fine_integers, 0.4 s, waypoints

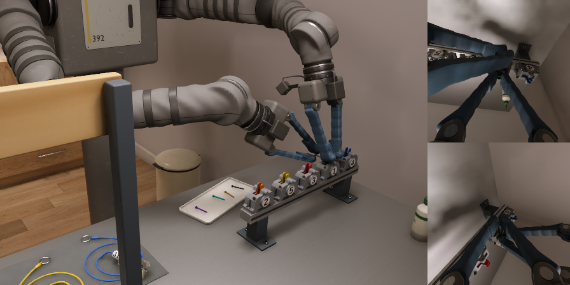R 692 127 112, 37 75 -55, 6 57 82, 4. L 742 125 128, 34 -3 -94, 10 99 0, 8. Camera 1105 -601 477, -65 65 -39, 70 71 3
69157,12741,11236,3166,25068,12874,368,74235,12483,12833,1432,27913,-242,835

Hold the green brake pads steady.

69841,12666,11236,3170,25068,12871,9,74232,12476,12934,1435,27913,-242,797
